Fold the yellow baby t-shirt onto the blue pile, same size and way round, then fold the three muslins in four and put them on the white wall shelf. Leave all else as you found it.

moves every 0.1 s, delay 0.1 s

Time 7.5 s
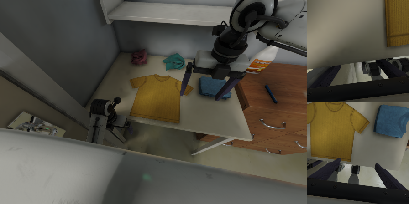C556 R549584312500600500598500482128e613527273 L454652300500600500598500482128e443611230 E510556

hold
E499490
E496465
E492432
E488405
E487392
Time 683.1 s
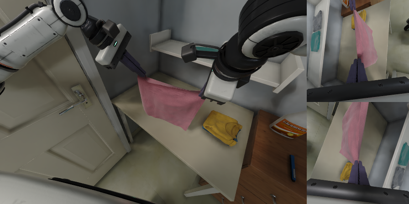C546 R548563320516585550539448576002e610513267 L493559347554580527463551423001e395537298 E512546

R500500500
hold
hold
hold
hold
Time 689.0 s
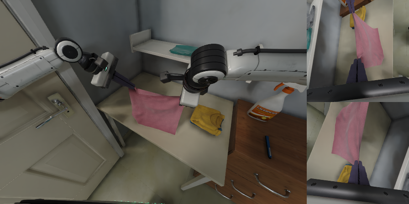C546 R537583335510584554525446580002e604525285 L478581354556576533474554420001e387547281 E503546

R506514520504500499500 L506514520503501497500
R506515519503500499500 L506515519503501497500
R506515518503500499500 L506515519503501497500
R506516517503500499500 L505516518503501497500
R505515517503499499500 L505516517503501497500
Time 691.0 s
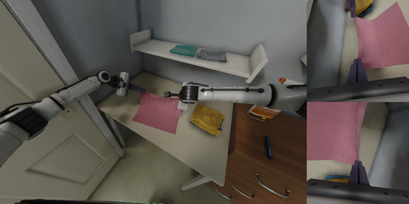C546 R546613365514574566523433570002e601542288 L488611383568562539479568430001e407566290 E503546

L500500500
hold
hold
hold
L500499501
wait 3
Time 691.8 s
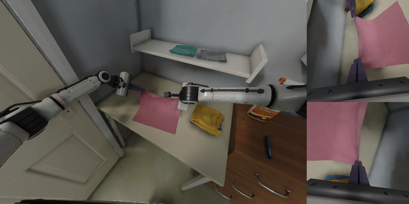C546 R546613365513574566523432570002e601542288 L487611384568562540478568430001e407566290 E503546

hold
Le499496502
Le496487504
L500500500e496484505
L500500500500501500500e497484504
Le498483505
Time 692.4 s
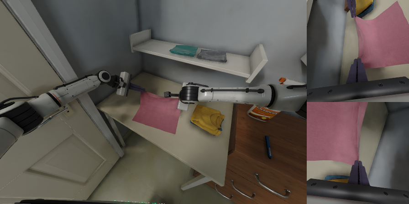C546 R546613365513574566523432570002e601542288 L488611384568562540478568430001e406562291 E503546

Le498483504
Le500484505
Le499485502
hold
hold
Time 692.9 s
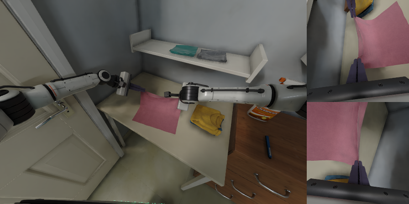C546 R546613365513574566523432570002e601542288 L488611384568562539478568430001e405553294 E503546

hold
hold
R499503496501500499500 L499504498
R498507493501501499500 L497508496500501500500
R498508491500502500500 L496509495500502500500
R498508491500502500500 L496509494500503500500
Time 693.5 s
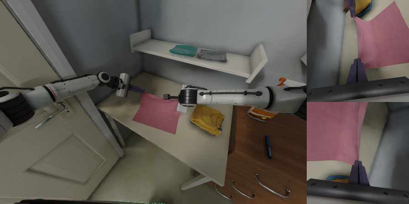C546 R545615363515573567523432569002e601543288 L487613383568562539477568431001e405553293 E503546

R498509490500503499500 L496510492500503500500
R498509488500503499500 L495510491500502500500
R496509486 L495509489499501500500
R495509484499500500500 L494508488499501500500
R495508484 L493508485499501500500
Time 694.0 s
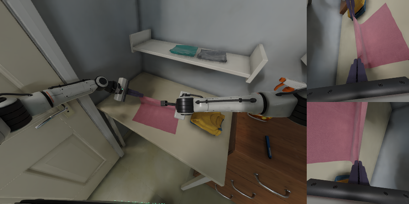C546 R544620356517573566525432569002e599546289 L484618378570562535474568431001e402557291 E503546

R495508483499500501500 L492508483498500501500e487496492
R495508482498501501500 L493508482e487494492
R495508482 L493507483499500501500
R494509483499500500500e498503501 L493509484498500500500
R495509485499500500500e498502501 L493509485
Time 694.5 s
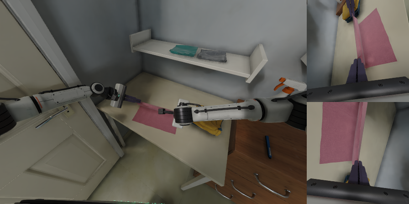C546 R541624347517575564526434570002e599549289 L481622369569564534474566429001e395556286 E503546

R496509486498500500500 L494509486499500501500
R496509487 L495509488
R496508488499500500500 L495509490499500501500
R496507490499500500500 L495508490
R497507491499500500500 L496507491499500501500
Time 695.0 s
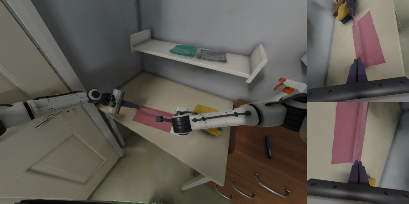C546 R538629339516576563526436572002e597552289 L478628361569565532473564428001e391557282 E503546

R498507491499500500500 L496507493
R499504495 L498504496499500500500
hold
hold
hold
hold
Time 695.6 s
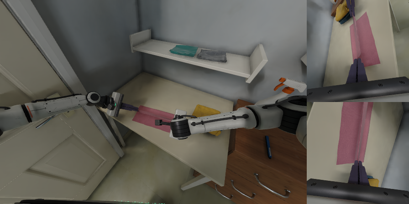C546 R537631336516577562526436573002e597554289 L476630358569566531473563427001e390557281 E503546

R500501497499501500500 L498501498500499502500
R499502495 L497503496501498504500
R498504494499500501500 L497504495501497504500
R497505492499500501500 L496505494501496505500
R497507490498501500500 L495506492501496506500e499479505
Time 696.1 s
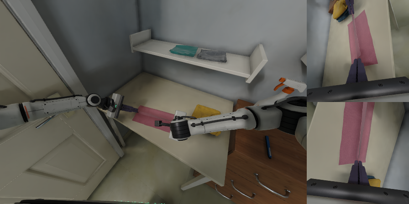C546 R536633334515578561528438573002e597555289 L476632356564569534473562427001e389555281 E503546

R496508489498501500500 L495508490501496506500
R497509489 L495510491500496505500
R498511490499500500500 L496511492500497505500
R499514494e497505500 L497513495
R500515498499500500500e496505500 L497515498
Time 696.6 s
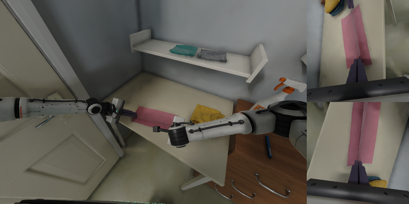C546 R534637329515580559528440575002e595558289 L474636352556573539472561426001e389545283 E503546

R500510499 L498511500
hold
L499500501500499501500
hold
hold
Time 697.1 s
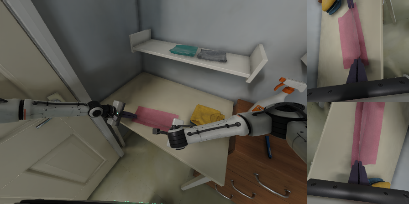C546 R533641328514580558528440575002e594560289 L474640351555574539472560426001e390547284 E503546

R502500501501500499500 L496502498501500500500
R502499501502500499513 L495502496501500500513
R501499499502500499500 L496501497
R501499499 L497499499
R500498499
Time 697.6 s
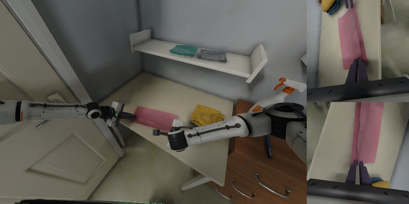C546 R534641328515579560528438574015e594560288 L472640350555573540472561426013e389547283 E503546

R499498500 L500498500
R499499500
R499499499 L500499499
R498499496 L499500495
R497499492 L497500492
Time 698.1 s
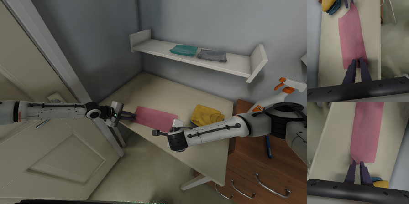C546 R534640328515578560528438574015e594560289 L472639349555574540472561426014e388547282 E503546

R496500490 L497500491
R496500491 L497500490
R497499491 L497499490
R496498491499500500500 L497498491500499501500
R497498492 L498498491499499501500
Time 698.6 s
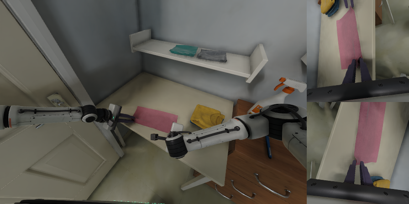C546 R532640322515579560528438574015e592561289 L470639344554574540472561426014e385547278 E503546

R497497492498500501504 L498498492499499502504
R498494493497500501500 L500494493498499503500
R499490495496501501507 L502491493497498504507
R499488495495500502500 L502489493496497505500
R499488495495500502500e505489501 L502489494496497505500
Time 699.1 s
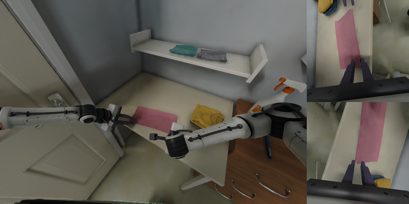C546 R530636319514582555529443577022e593560289 L470636340549578539471557423021e383547276 E503546

R499493497496500501500e502491502 L502494496497499503500
L501498499499500501500
hold
hold
hold
hold
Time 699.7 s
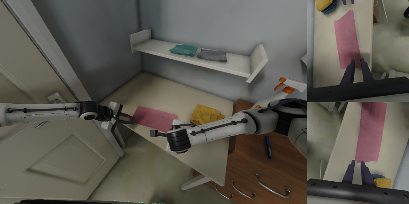C546 R530633318512585552530447580022e594557289 L470633338545581537470553420021e383545277 E503546

L500501499
hold
hold
hold
R502497504499496500500 L506498499499496501500
R503494507498493500503 L512495498497492502503
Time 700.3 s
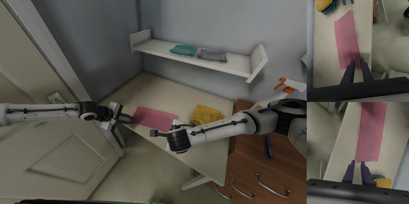C546 R530633318512585552530447580022e594557289 L470633338545581537470553421021e383545277 E503546

R504493509497492501500 L515493497497491502500
R504493509496491501504 L515492497497490502504
R504492509496490500500 L515493497496489502500
R504493510496490500506 L516493497496489502506
R504493510496490501500 L517494497496489502500e519499517
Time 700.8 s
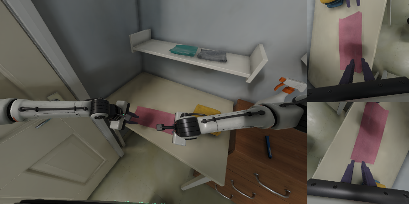C546 R532629323503588547514453587028e602550287 L479629336534585539485546413027e389547283 E503546

R504494510496489501500 L518494496496488502500e521498518
R504495511496488500500 L519495496496487502500e525499519
R505497511495488500503 L520496495496487502503e529501519
R505498512495487500500 L520498496495486502500
R505499513495486499500 L521500495494485501500
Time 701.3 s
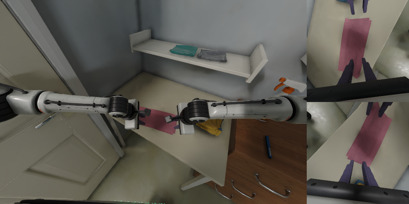C546 R535627329493592539495461592031e609544283 L490627334521590539506539408030e402547293 E503546

R505500514495485498500 L524501495495485500500
R505501514496484497504 L525501494495484499504
R505501515496484497500 L526501494495483499500
R504500515495483497500 L526501494495483499500
R504500515495483497500 L525501495495484499500
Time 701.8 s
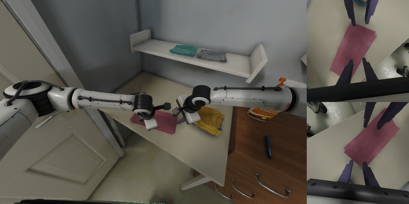C546 R537627336488595528469469590035e609541283 L502627331511593535532530410034e421551301 E503546

R504501514496484497504 L525501495494484499504
R503501513496484497500 L524501495494484499500
R502501513496484498500e489499507 L522501496495484499500
R501501511496484498500 L519501496496484498500
R502502510497485497500 L518502497496485498503
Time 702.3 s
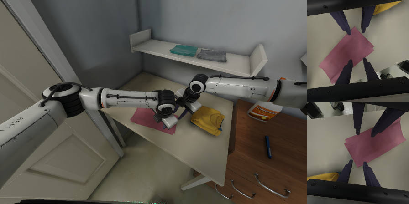C546 R539627344486598514438480576039e604541287 L516628328502597526562519424038e439554303 E503546

R501504509498485496500 L516504498497485498500
R501505508499486496503 L515505498497486497500e518503499
R501506508499487497500 L514506499498487497500
R501507508499487497500 L513507500498487498500
R500508507499488497500 L511508499498488498500
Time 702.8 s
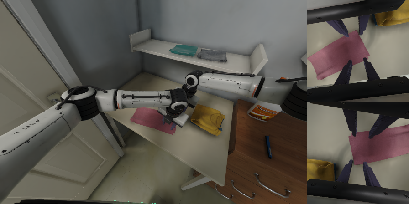C546 R540630349489599506418488557039e596543291 L525630327499598520582512443041e450556302 E503546

R500509506499489498500 L510509499498489498500
R500509505500490498500 L509509500498490498500
R500509505500490497500 L508509500498490498500
R500509504499490497500 L508508500499491498500
R499508504499492498500e487502504 L507507500499492498500
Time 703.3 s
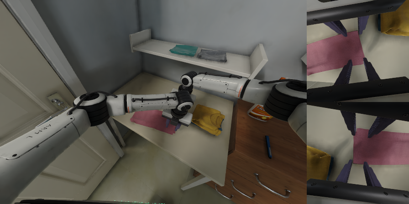C546 R540635352493600502408493538042e589546293 L530635327499599516592507462041e457560300 E503546

R499504503500495499500 L504505500499495499500
L501502500
L500500500
hold
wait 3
L499499500
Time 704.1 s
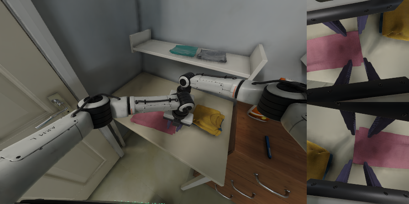C546 R540637353495600501406494532042e586547294 L532637327499599514594506467041e460562299 E503546

hold
hold
hold
R500505499 L500504500501499499500
R500509498 L500509501
R500511498 L500510501
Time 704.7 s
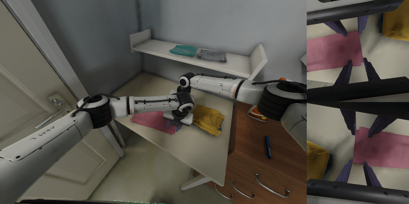C546 R540638353495600501406494532042e586548294 L531638327500599515594505468041e459562299 E503546

R500510498 L500509500501500500500
R500510498 L500510500
R499509498 L500509500501500499500
R500506498 L500505500
R500504499
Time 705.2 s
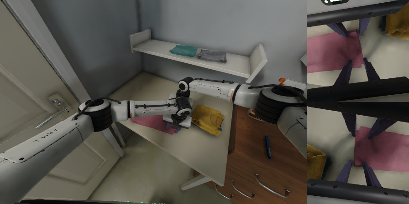C546 R539643352494600501406494532042e585551294 L531643327500599517595505468041e459565298 E503546

hold
hold
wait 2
L500501500
R500501500 L500502500
R500503500 L500503501
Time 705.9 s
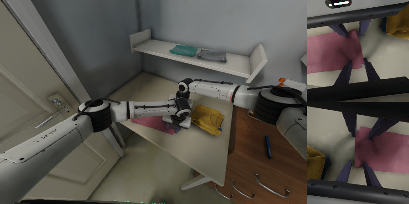C546 R539644352495600501406494532042e585551294 L531644327501599517595505468041e459566298 E503546

R500504500 L500503501
R500505500500500500495 L500505501500500500495
hold
L500504500500500501493
L500504500500500501504
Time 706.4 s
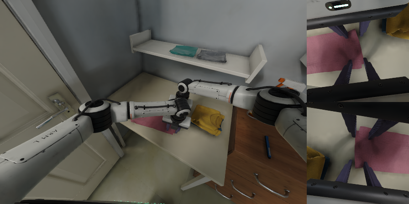C546 R540644352495600501406495532042e585552294 L532644328501599517595504468034e459566298 E503546

R500505500 L498505501500500501503
R498505501500500501500
R498504501500500501495 L498504501500499501497
hold
R497504500500500501497
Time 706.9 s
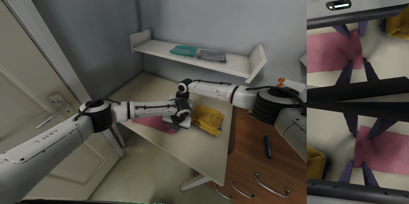C546 R540644352496600501406496533033e584552295 L532644328501599517595505468037e459566298 E503546

hold
R498504500500499501495 L498504501500500500493
hold
R499504500499500501495 L498504501500500501496
hold
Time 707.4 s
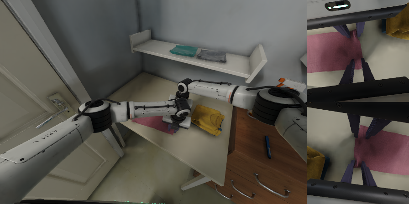C546 R539644352495600501406495532021e585552294 L532644328502599517595504468020e459566298 E503546

R500504499500500500494 L498505501500500501494
hold
R501505499499500500495 L498504501500500501495
R501505499499500500500
R501505499499500500494 L498504501500500501494
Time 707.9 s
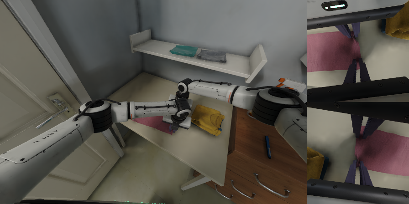C546 R539644352495600501406494533012e585552294 L532644328501599517595504468011e459566298 E503546

R502505499500500500494 L498504501500500501494
R502506499500500499495
R502506499499500499495 L498505501
hold
R501505499 L498504501500500500490
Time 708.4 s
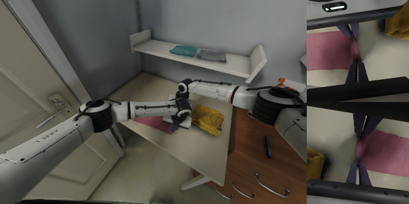C546 R539644352494600502406494533009e585552294 L532644328501599517595505468004e460566298 E503546

hold
hold
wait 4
L499505501
hold
hold
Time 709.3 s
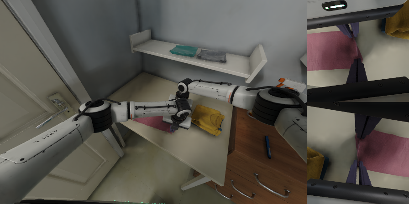C546 R539644352495600501406494533008e585552294 L532644328501598517595505468001e459566298 E503546

R501502500 L498501501
R501499500 L498498501
R500495500 L498495501499499501500
R499491500 L499491501
R499489501 L499490501
R499490501 L498490500
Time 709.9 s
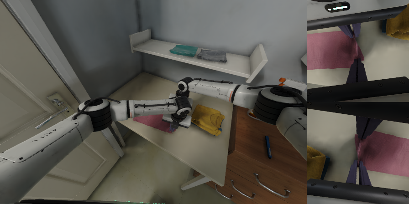C546 R539642352495600501406495533008e585551294 L531641328500599516595505468001e459565298 E503546

R499491500499500500500 L499491501
R499492500 L500493501
hold
hold
hold
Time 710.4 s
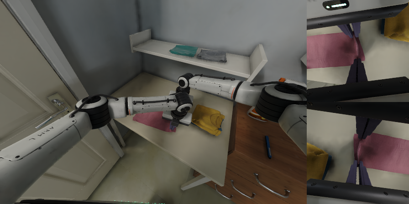C546 R538638352495600500406495533008e585549294 L530637328500599516595505468001e458563299 E503546

hold
hold
hold
L500501499
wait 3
R500501500499499502500 L501501501499500500500
R500502500499499504500 L501503501498500501500
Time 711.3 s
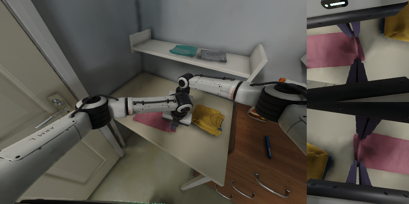C546 R538638352495600500406495533008e585549294 L530637328500599516595506468001e458563299 E503546

R500504500499500505500 L502505500497500501500
R500504500498500506500 L502505500497500501500
R500504500498499507500 L501505501497500500500
R500505501498499508500 L501505502497500500500
R500504500498499508500 L502505502498501501500
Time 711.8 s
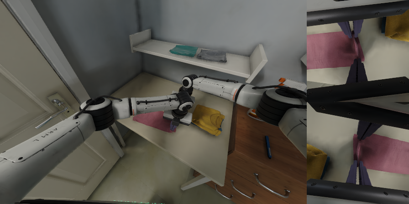C546 R538640352485599497406486532008e588552293 L531640328498599511595505468001e461564298 E503546

R500504500498499506500 L502505501498500501500
R500503500498500505500 L502504500498500501500
R499503499498500504500 L501503501498500501516
R500502500500500503500 L501502501498500501500
L501501500498500500534
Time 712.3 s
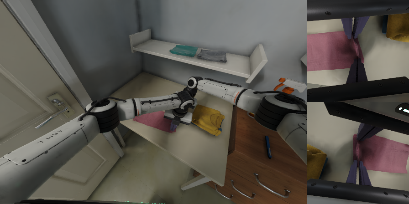C546 R538641352473596493408477532008e588556292 L532642329496600507594506467001e465564296 E503546

R500500500500500500500 L501500500498500500500
L501500501498500501540
L502501501498500501527
L502501501498500501500
hold
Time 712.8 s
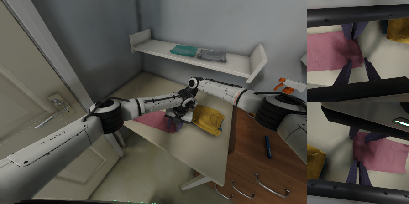C546 R538642352472596493408475531008e589556292 L533643329495600502594505467044e469564295 E503546

L500501500
hold
hold
hold
L500502500500499500500
L499503500501499501500
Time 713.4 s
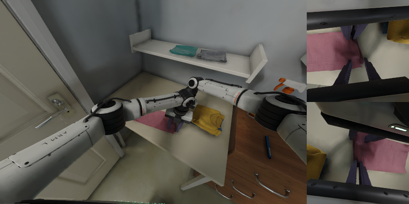C546 R538642352472596493408476531008e589556292 L533643329495600501594506467044e470564295 E503546

hold
L500501500
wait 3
L500501500
L500503500
L499504500
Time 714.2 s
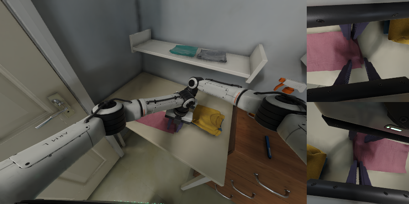C546 R538642352472596493408476531008e589556292 L533644329494600502594507468044e471564295 E503546

L499505500500500500493
hold
L498504501500500501490
L497504501
L497504501500499501494
